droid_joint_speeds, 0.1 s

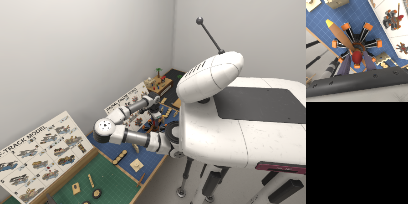R joints -14 110 81 140 70 80 -162, 388 -263 159, -1 -1 -100, 58 -82 0, 38. Torso joints 621. Base. Camera 283 451 965, 12 -75 -65, -99 -12 -3

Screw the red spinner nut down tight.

[0.00, 0.00, 0.00, 0.00, 0.00, 0.00, 0.00, 0.69, 0.000, 0.000, 0.000, 0.00]
